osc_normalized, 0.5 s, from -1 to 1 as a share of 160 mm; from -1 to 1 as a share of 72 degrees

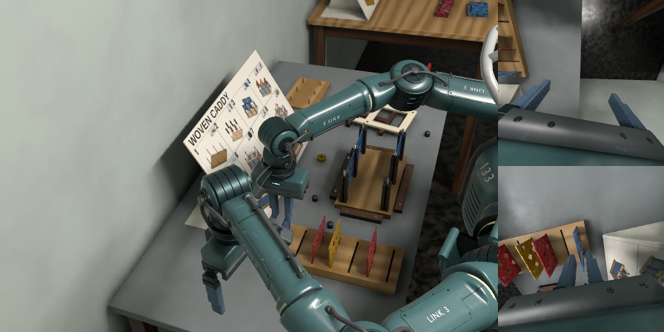R 493 136 113, 0 -1 -100, 98 20 0, 19. L 418 399 215, 0 0 -100, 0 100 0, 110. Base. Camera 31 855 954, 46 -62 -63, -83 -55 -8

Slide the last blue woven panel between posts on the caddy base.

[0.000, -0.005, -0.187, -0.002, -0.004, 0.003, 0.66, 0.000, 0.000, 0.000, 0.000, 0.000, 0.000, -1.00, 0.000, 0.000, 0.000]
